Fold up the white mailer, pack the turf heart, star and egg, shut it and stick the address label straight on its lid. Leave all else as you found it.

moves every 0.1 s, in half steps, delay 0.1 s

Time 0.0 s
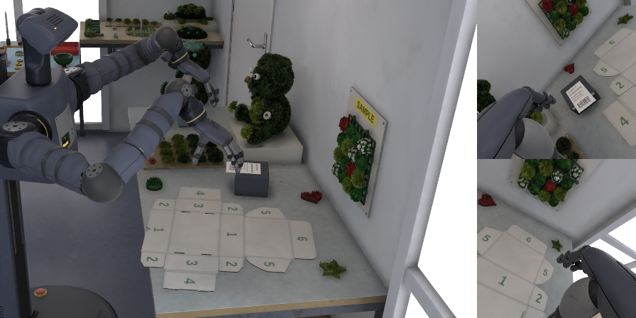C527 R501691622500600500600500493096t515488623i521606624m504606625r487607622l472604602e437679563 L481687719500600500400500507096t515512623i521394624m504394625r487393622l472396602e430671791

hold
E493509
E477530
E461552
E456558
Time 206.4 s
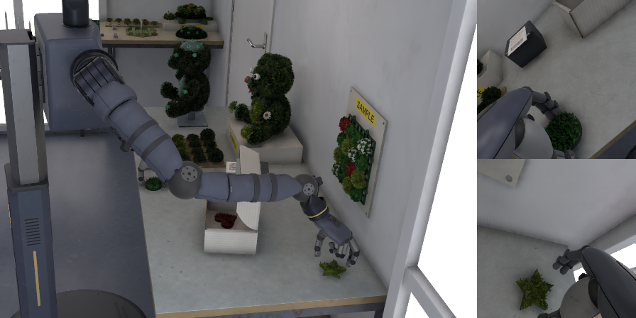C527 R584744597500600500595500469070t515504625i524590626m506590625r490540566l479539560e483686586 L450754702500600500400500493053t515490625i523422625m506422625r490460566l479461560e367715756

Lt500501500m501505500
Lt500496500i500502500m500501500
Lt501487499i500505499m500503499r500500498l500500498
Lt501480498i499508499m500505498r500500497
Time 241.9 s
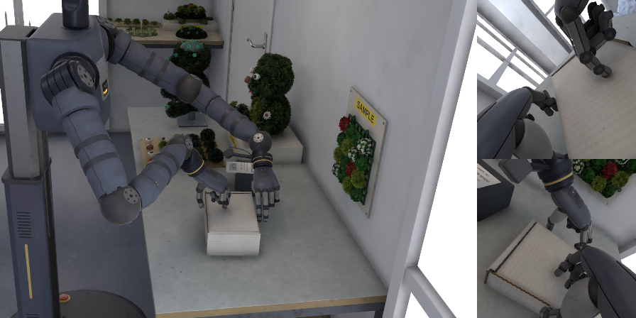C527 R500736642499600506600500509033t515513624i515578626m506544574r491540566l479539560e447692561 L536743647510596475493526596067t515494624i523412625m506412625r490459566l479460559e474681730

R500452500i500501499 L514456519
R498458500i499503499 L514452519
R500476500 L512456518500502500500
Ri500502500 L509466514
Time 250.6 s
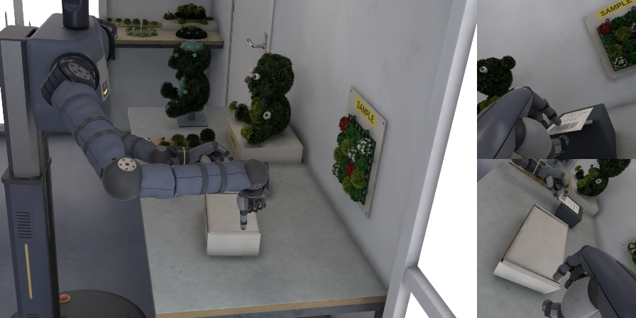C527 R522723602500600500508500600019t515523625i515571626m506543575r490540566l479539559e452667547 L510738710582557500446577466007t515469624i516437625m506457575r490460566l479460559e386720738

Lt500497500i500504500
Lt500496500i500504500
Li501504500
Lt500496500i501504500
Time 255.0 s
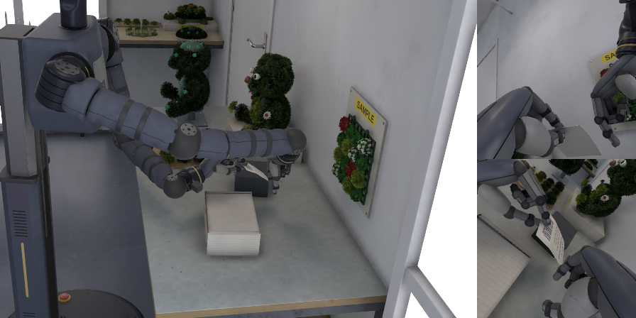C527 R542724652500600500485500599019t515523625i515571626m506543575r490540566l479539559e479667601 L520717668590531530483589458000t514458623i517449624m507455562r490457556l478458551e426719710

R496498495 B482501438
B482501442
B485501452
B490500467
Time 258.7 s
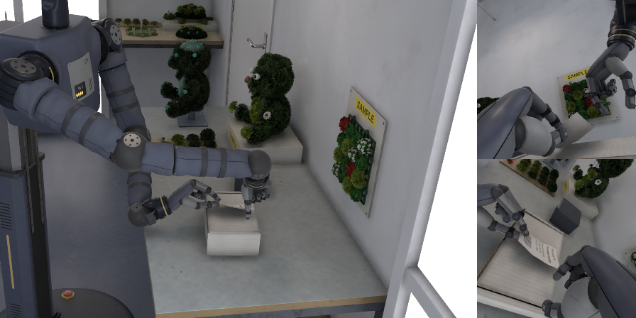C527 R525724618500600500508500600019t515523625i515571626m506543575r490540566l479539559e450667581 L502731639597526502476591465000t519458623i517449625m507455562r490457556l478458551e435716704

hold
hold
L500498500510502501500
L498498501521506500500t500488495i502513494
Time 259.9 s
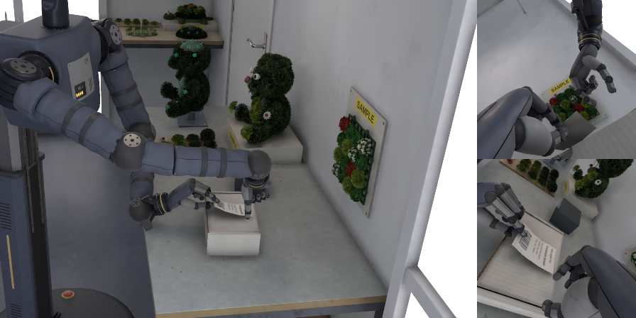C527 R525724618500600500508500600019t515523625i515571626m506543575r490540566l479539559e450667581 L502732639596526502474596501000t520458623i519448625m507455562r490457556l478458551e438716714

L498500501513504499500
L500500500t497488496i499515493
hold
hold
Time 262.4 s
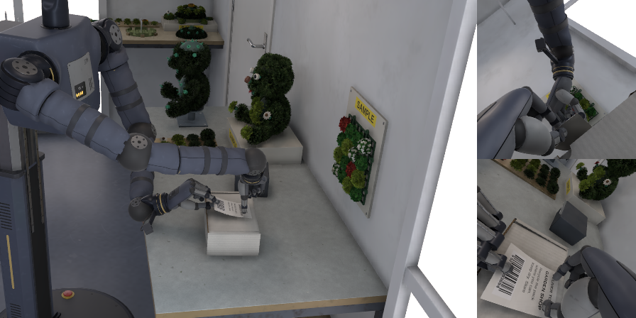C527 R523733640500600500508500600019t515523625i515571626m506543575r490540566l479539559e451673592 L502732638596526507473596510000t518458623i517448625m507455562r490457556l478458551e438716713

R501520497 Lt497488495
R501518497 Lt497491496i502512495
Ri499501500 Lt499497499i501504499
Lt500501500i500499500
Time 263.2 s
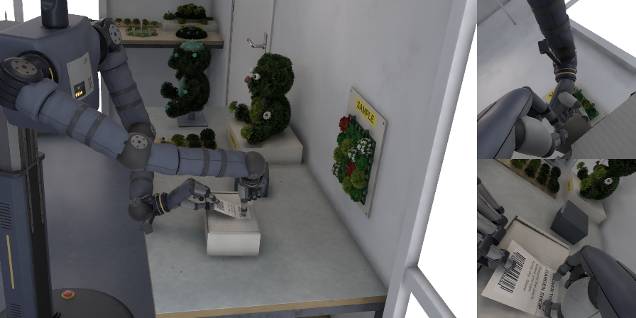C527 R523735640501600501508499600019t515523624i515570625m506543575r490540566l479539559e451673594 L501732638596526507473596510000t518461624i517447625m507455562r490457556l478458551e438716713

Lt498509500i499493500m500501504r501503504l500501503
Rt501499500 Lt497509501i499495501m500501507r500502506l501502506
Lt496507501i499497501m500500504
Ll500500503
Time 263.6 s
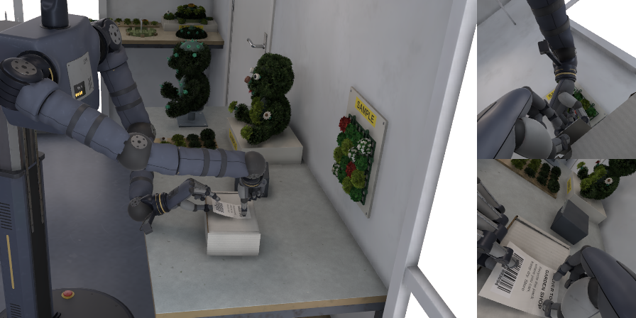C527 R523735640501600500508500600019t515523624i515571625m506544575r490540566l479539559e451673594 L501732638596526507473596510007t517470624i515439625m507457567r490460560l478460554e438716713

Ri499502501 Lt496502500m500500502r500500502l500500502
Lt496501500m500500502r500500502l500500502
Lt496499500m500500502r500500502
Ri499503501 Lt496498500m500500502r500500502
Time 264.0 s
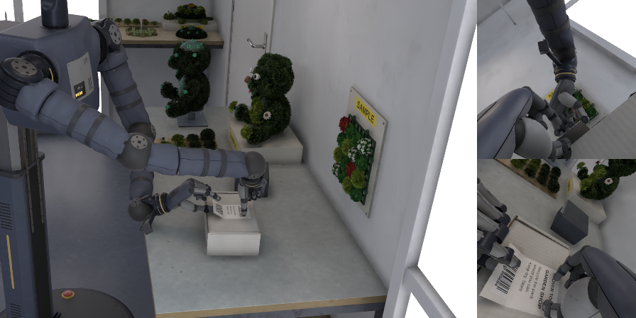C527 R523735640501600501508499600019t515523624i515570625m506544575r490540566l479539559e451673594 L501732638596526507473596510012t516474625i515437626m507457571r490460564l478460558e438716713

L500500500i500499500m499500502
L491498500t496499499m499500502
Rt501499501 L477494499t496500499i500498500e497502504
L464488497
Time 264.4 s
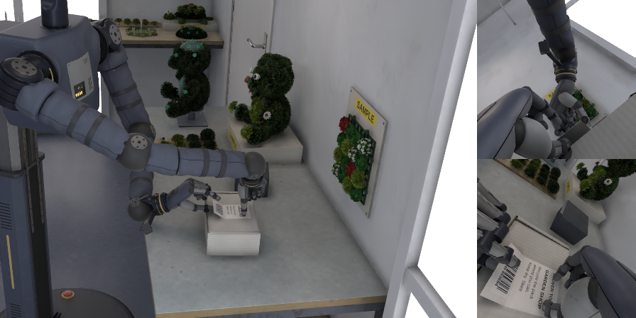C527 R523735640500600501508499600019t515523624i515570625m506544575r490540566l479539559e451673594 L501732638596526507473596510013t515475625i515436626m506457573r490460566l478460559e438716713

Ri499504500 L457484497498500501500t498497498i500496500m500500501
R500518496t497499500i499504500 L452482513498500508500
R500516496t495499500 L456480532497502515500t501497499i500496500
R499508498t494498500 L478490560497504524500t503501501
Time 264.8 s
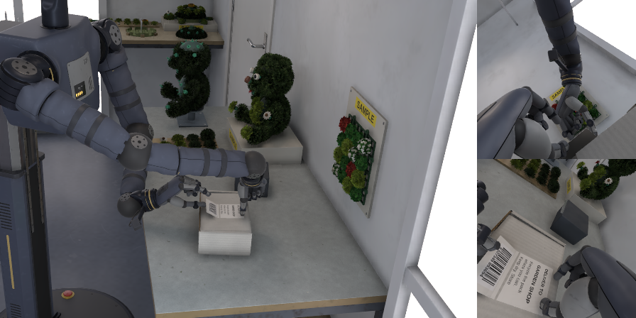C527 R523735640500600500508500600019t519524625i515572625m506544575r490540566l479539559e451673594 L492729639596528507471595509015t512475624i515433626m506457574r490460566l478460559e435718716

R500496500t494497500i500501500 L499500581497504531500t503503501i499497500
R496486500i500500501 L505502587496504534500e498484599
R488476500t499499500i500498500e494494469 L503500588494502535500t501503500i500497500e502476598
R466482496t502501500e482504448 L500500587494502535500
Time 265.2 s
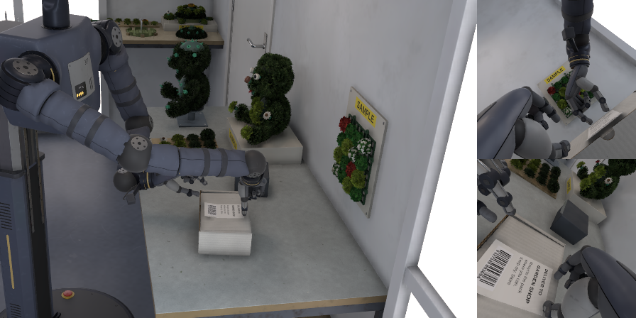C527 R523734640500600500508500600022t513522624i514574626m506544575r490540566l479539559e451673592 L489728655587549503451587508018t515476625i515430626m506457575r490460566l478460559e433716736

R449496494i501498499e471516436 L500500587495504532500t500503500i500497500
R459512496 L502500586495504532500
R478522498i500499500 L504502585496504534500t500503500i500497500
R495526498 L506502577496502530500
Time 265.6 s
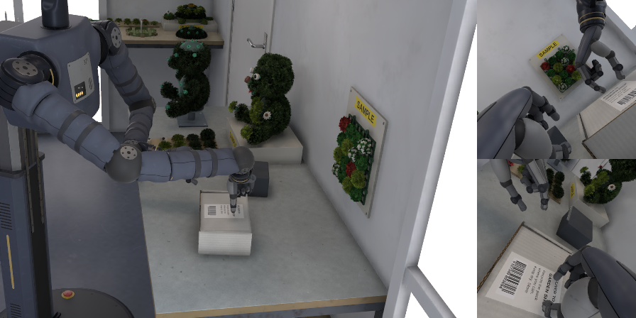C527 R515733639501600500508500600020t515522624i515571625m506544575r490540566l479539559e446676581 L489729674571570498430571507022t515479625i515427626m506457575r490460566l478460559e432708758

R499526498 L504502564498502524500
R500518496 L501500534499502514500
R500516496 L500502509
R501506497i500501500
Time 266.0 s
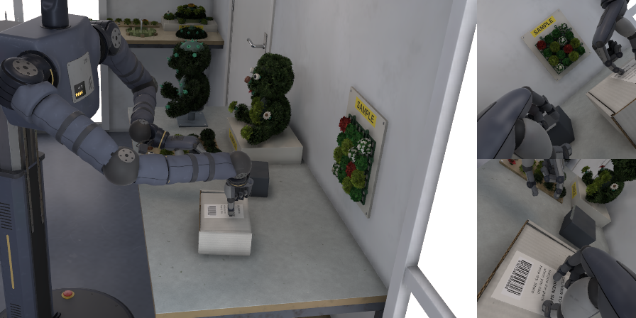C527 R514736639501600500508500600019t515522624i515570625m506544575r490540566l479539559e445677581 L488730687557582495419558507025t515481625i515425626m506457575r490460566l478460559e432697772

R499496498
R496484500
R487474501 L500498500
R464480497
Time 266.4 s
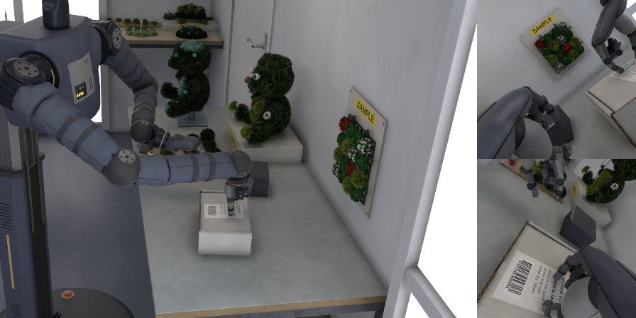C527 R514734639500600500508500600019t515523624i515571625m506544575r490540566l479539559e445677580 L489730687557582495418557507025t515481625i515425626m506457575r490460566l478460559e432697772

R449496494
R459512496
R479522496
R494528497
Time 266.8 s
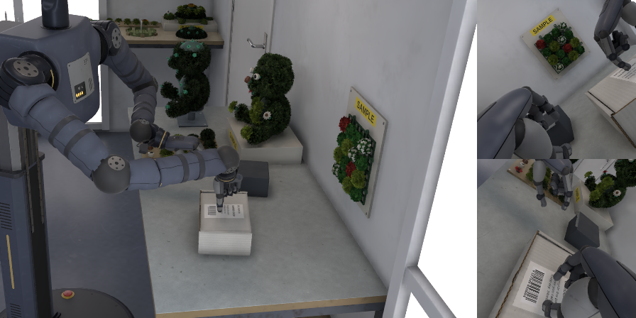C527 R505733638501600500508500600019t515523624i515571625m506544575r490540566l479539559e440678572 L489730687557582495418557507025t515481625i515425626m506457575r490460566l478460559e432697772

R499528498
R499518498
hold
hold
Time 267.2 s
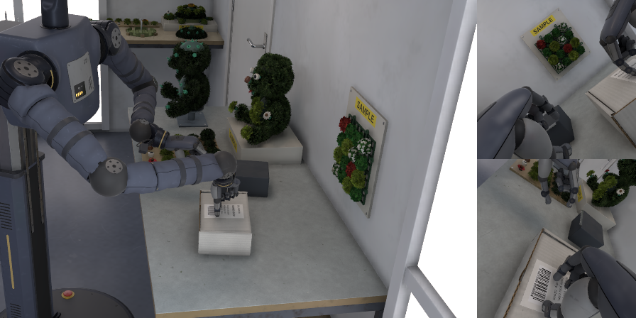C527 R504736638501600500508500600020t515522624i515570625m506544575r490540566l479539559e439680572 L489730687557582495419558507025t515481625i515425626m506457575r490460566l478460559e432697772

Ri500501501
hold
Rt500501500
L504502500
hold
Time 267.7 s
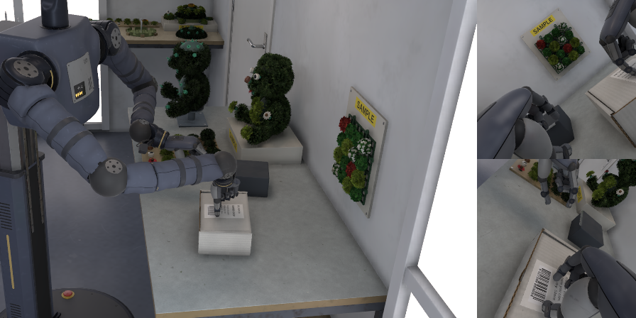C527 R504736638501600501508499600020t515522624i515570625m506544575r490540566l479539559e439680572 L489730687557582495419558507025t515481625i515425626m506457575r490460566l478460559e432697772

hold
Rt500502500i499502501
hold
Ri499503500
R501510497
R500494500i500503500
R501472502e507480492
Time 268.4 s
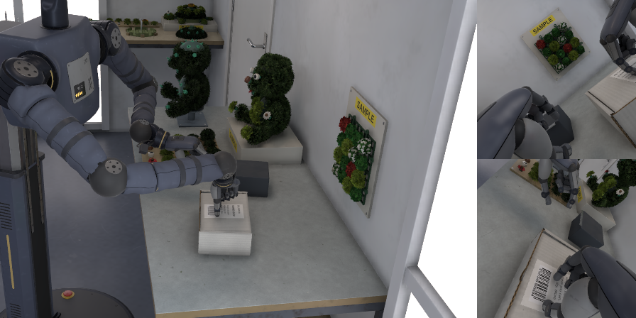C527 R504736638500600500508500600019t515523624i515571625m506544575r490540566l479539559e439680572 L489730687557582495418557507025t515481625i515425626m506457575r490460566l478460559e432697772

R500448500t501500500
R500444479502506499500t500497500
R504456445504514500500
R506470416504522500500t500495500i500502500
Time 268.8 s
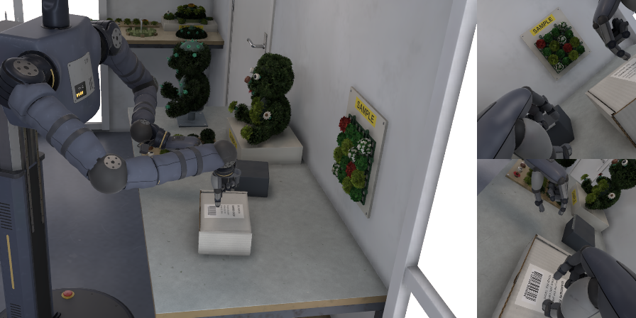C527 R504726635501600501512499599020t515522624i515573626m506544575r490540566l479539559e439676568 L489730687557582495418557507025t515481625i515425626m506457575r490460566l478460559e432697772

R509478406504524500500t500497500
R508484404504524500500t500496500i500504500
R506486405503526498500e458488450
R506486408505526497500t500496500i500504500e460486453
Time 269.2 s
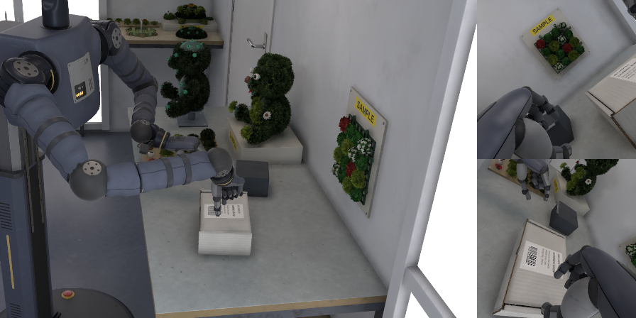C527 R506721614501600504530496595026t515518624i515576626m506544575r490540566l479539559e431674557 L489730687557582495418557507025t515481625i515425626m506457575r490460566l478460559e432697772

R507484407506524499500
R507488414504522500500t500496500i500503500
R505490431502518499500
R504492454502512499500
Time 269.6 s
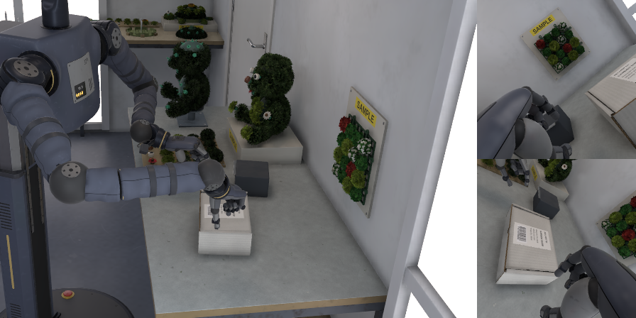C527 R508718595504600507546492588032t515514624i515579626m506544575r490540566l479539559e423672548 L489730687557582495418557507025t515481625i515425626m506457575r490460566l478460559e432697772

R503496480
hold
hold
hold
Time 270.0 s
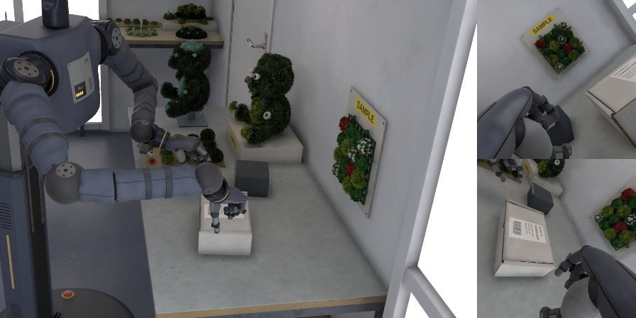C527 R508717591504600508549491587033t515513624i515580626m506544575r490540566l479539559e421671546 L489730687557582495418557507025t515481625i515425626m506457575r490460566l478460559e432697772

R494506526498494501500t500503500i500498500
R487512555496488500500i500497500
R485516579496482500500t501506500i501495500m500500499r500500499
R481518593497478502500t500503500i500497500r500500499
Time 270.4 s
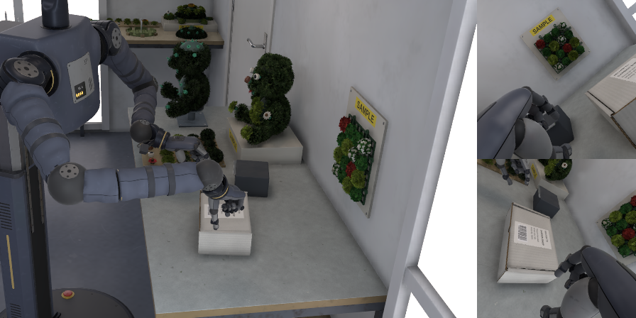C527 R507719599504600506544493590030t515515624i515578626m506544575r490540566l479539559e422672548 L489730687557582495418557507025t515481625i515425626m506457575r490460566l478460559e432697772

R479520599495478503500t500504500i500496500e531508531
R479522599494478501500t500509499i500491499m500500497r500500498l500500498e536508535
R482520599496476500500t500501500i500498500m500500501r500500501l500500501e537510541
R481522598497476502500t500506499i500493499m500500499r500500499l501500500
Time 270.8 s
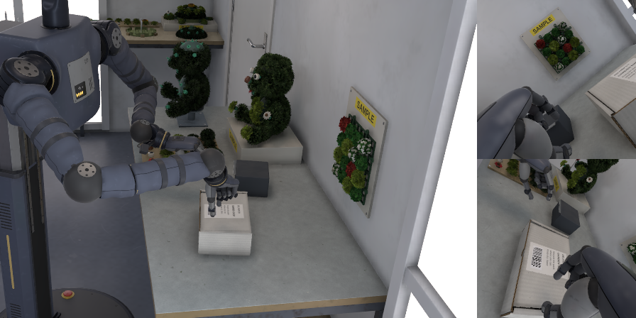C527 R502724620501600503528497596019t515522624i515571625m506544572r490540565l478539558e429674554 L489730687557582495418557507025t515481625i515425626m506457575r490460566l478460559e432697772

R482526590497480502500t500499500i500501500m500500502r500500501l501500501
R484534578497482502500t500503499i500496499
R490540544t500499501i500502501
R496544514
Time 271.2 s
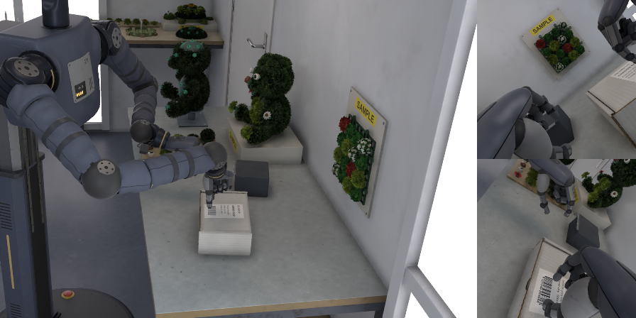C527 R498730639500600500513500599017t515524624i515569625m506543574r490540566l479539559e436678565 L489730687557582495418557507025t515481625i515425626m506457575r490460566l478460559e432697772

R498538497
R500526496
R501516497
Ri499500500
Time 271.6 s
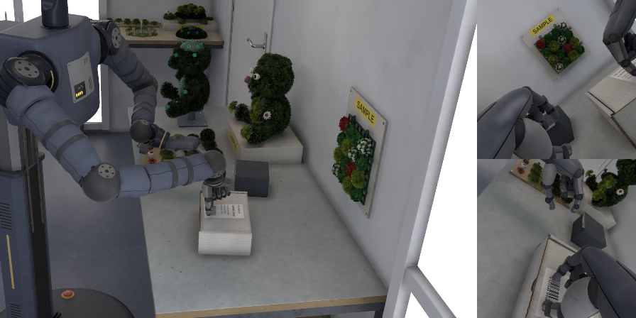C527 R498736639500600501513499599019t515523625i516570626m506543574r490540566l479539559e436681568 L489730687557582495419558507025t515481625i515425626m506457575r490460566l478460559e432697772

hold
Ri499501500
hold
Rt500500499
R500512496
